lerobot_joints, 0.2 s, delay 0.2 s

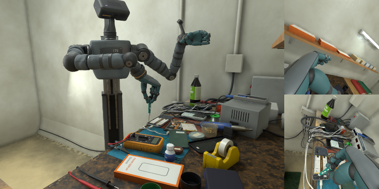R joints 81 2 -84 75 107 -64 -41, 356 160 127, -7 2 -100, -31 95 4, 3, tips 15 37 124, 24 56 126, 6 53 125, -10 42 59, -22 41 53. L joints -27 48 87 131 88 -64 70, 322 387 411, 79 -56 -24, -61 -76 -23, 96, tips 15 12 123, 21 -106 124, 4 -106 125, -13 -107 122, -28 -104 102. Torso joints 686. Camera 1174 -46 342, -96 20 -22, 20 98 -1
{"right_j1.pos": 80.7, "right_j2.pos": 2.4, "right_j3.pos": -84.3, "right_j4.pos": 75.1, "right_j5.pos": 107.4, "right_j6.pos": -63.6, "right_j7.pos": -40.6, "right_grip.pos": 3, "right_thumb_x.pos": 14.5, "right_thumb_y.pos": 37.0, "right_thumb_z.pos": 124.2, "right_index_x.pos": 24.1, "right_index_y.pos": 55.8, "right_index_z.pos": 126.1, "right_middle_x.pos": 6.1, "right_middle_y.pos": 53.5, "right_middle_z.pos": 124.9, "right_ring_x.pos": -9.7, "right_ring_y.pos": 41.9, "right_ring_z.pos": 58.6, "right_little_x.pos": -21.9, "right_little_y.pos": 40.9, "right_little_z.pos": 53.1, "left_j1.pos": -27.1, "left_j2.pos": 48.2, "left_j3.pos": 86.8, "left_j4.pos": 131.4, "left_j5.pos": 87.7, "left_j6.pos": -64.2, "left_j7.pos": 70.5, "left_grip.pos": 100, "left_thumb_x.pos": 15.0, "left_thumb_y.pos": 12.0, "left_thumb_z.pos": 123.1, "left_index_x.pos": 21.1, "left_index_y.pos": -105.6, "left_index_z.pos": 124.2, "left_middle_x.pos": 4.0, "left_middle_y.pos": -106.2, "left_middle_z.pos": 125.3, "left_ring_x.pos": -12.6, "left_ring_y.pos": -106.9, "left_ring_z.pos": 121.5, "left_little_x.pos": -28.1, "left_little_y.pos": -104.4, "left_little_z.pos": 102.2, "t1.pos": 685.8}

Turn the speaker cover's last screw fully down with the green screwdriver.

{"right_j1.pos": 80.0, "right_j2.pos": 2.2, "right_j3.pos": -84.7, "right_j4.pos": 75.1, "right_j5.pos": 106.8, "right_j6.pos": -63.0, "right_j7.pos": -40.6, "right_grip.pos": 0, "right_thumb_x.pos": 14.6, "right_thumb_y.pos": 41.7, "right_thumb_z.pos": 123.0, "right_index_x.pos": 23.5, "right_index_y.pos": 52.0, "right_index_z.pos": 125.0, "right_middle_x.pos": 6.1, "right_middle_y.pos": 52.3, "right_middle_z.pos": 124.6, "right_ring_x.pos": -9.8, "right_ring_y.pos": 42.2, "right_ring_z.pos": 58.8, "right_little_x.pos": -20.9, "right_little_y.pos": 40.9, "right_little_z.pos": 54.1, "left_j1.pos": -27.1, "left_j2.pos": 48.2, "left_j3.pos": 86.7, "left_j4.pos": 131.4, "left_j5.pos": 87.7, "left_j6.pos": -64.2, "left_j7.pos": 70.4, "left_grip.pos": 100, "left_thumb_x.pos": 15.0, "left_thumb_y.pos": 12.0, "left_thumb_z.pos": 123.1, "left_index_x.pos": 21.1, "left_index_y.pos": -105.6, "left_index_z.pos": 124.2, "left_middle_x.pos": 4.0, "left_middle_y.pos": -106.2, "left_middle_z.pos": 125.3, "left_ring_x.pos": -12.6, "left_ring_y.pos": -106.9, "left_ring_z.pos": 121.5, "left_little_x.pos": -28.2, "left_little_y.pos": -104.4, "left_little_z.pos": 102.2, "t1.pos": 685.9}
